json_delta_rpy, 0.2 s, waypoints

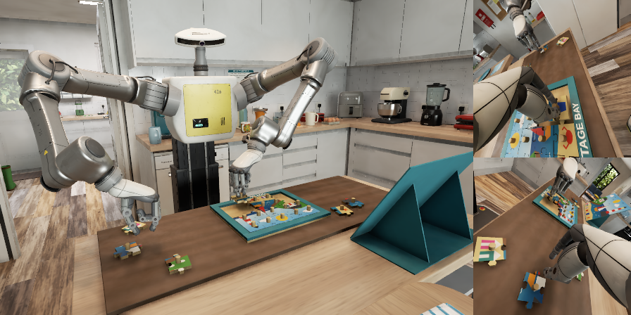R 561 -379 70, 0 1 -100, 6 100 1, 11, tips 15 32 135, 16 70 135, 7 47 80, -10 44 71. L 472 -47 70, 0 -1 -100, -32 95 -1, 1, tips 16 -37 134, 18 -61 136, 7 -48 73, -11 -45 65. Base. Camera 1256 -472 412, -86 45 -24, 47 88 -3

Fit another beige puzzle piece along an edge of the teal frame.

{"right": {"position": {"x": -1.9, "y": -39.4, "z": -4.3}, "rotation": {"roll": -0.4, "pitch": 0.1, "yaw": -0.9}, "thumb": {"thumb_x": 0.3, "thumb_y": 0.0, "thumb_z": 0.0}, "index": {"index_x": -0.2, "index_y": -0.4, "index_z": -0.1}, "middle": {"middle_x": -0.1, "middle_y": 0.2, "middle_z": 0.3}, "ring": {"ring_x": 0.0, "ring_y": 0.0, "ring_z": 0.1}}, "left": {"position": {"x": 0.6, "y": 1.2, "z": -8.8}, "rotation": {"roll": -0.3, "pitch": -0.1, "yaw": 0.0}, "grip": 0.00, "thumb": {"thumb_x": 0.8, "thumb_y": -4.9, "thumb_z": -1.2}, "index": {"index_x": 0.6, "index_y": 4.6, "index_z": -1.9}, "middle": {"middle_x": 0.0, "middle_y": 0.1, "middle_z": 0.1}, "ring": {"ring_x": 0.0, "ring_y": 0.0, "ring_z": -0.1}}, "base": {"forward": -0.1, "left": 0.0, "turn_left": 0.0}}
